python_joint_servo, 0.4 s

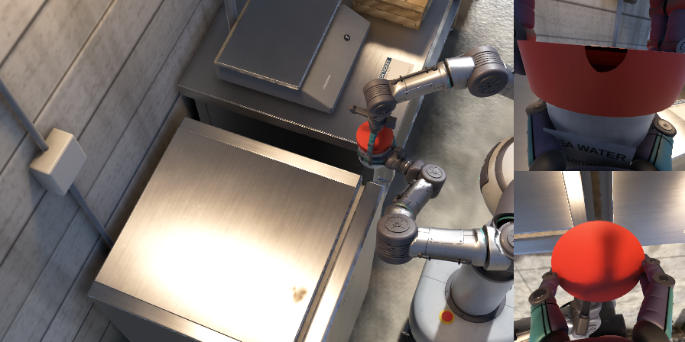R joints 136 -15 28 60 -10 -77 123, 378 3 169, -2 -2 -100, 0 -100 2, 78, tips 0 -46 96, 8 44 97, -8 42 98. L joints 90 22 64 123 -15 87 22, 392 0 125, 96 -29 -1, -29 -96 0, 63, tips 0 39 95, 8 -36 97, -8 -35 97. Torso joints 292. Camera 183 857 1646, 25 -40 -88, -91 -40 -8
right.servo_j([2.381, -0.269, 0.489, 1.047, -0.172, -1.340, 2.148])
right.gripper.move(0.078)
right.move_thumb(0.000, -0.046, 0.096)
right.move_index(0.008, 0.044, 0.097)
right.move_middle(-0.008, 0.042, 0.098)
left.servo_j([1.576, 0.384, 1.117, 2.147, -0.267, 1.523, 0.381])
left.gripper.move(0.063)
left.move_thumb(0.000, 0.039, 0.095)
left.move_index(0.008, -0.036, 0.097)
left.move_middle(-0.008, -0.035, 0.097)
torso.move(0.292)

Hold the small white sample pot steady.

right.servo_j([2.366, -0.271, 0.490, 1.030, -0.175, -1.352, 2.320])
right.gripper.move(0.063)
right.move_thumb(0.000, -0.003, 0.095)
right.move_index(0.008, 0.008, 0.096)
right.move_middle(-0.008, 0.005, 0.095)
left.servo_j([1.564, 0.355, 1.127, 2.135, -0.250, 1.584, 0.366])
left.gripper.move(0.049)
left.move_thumb(0.000, -0.003, 0.087)
left.move_index(0.008, -0.006, 0.093)
left.move_middle(-0.008, -0.006, 0.093)
torso.move(0.293)
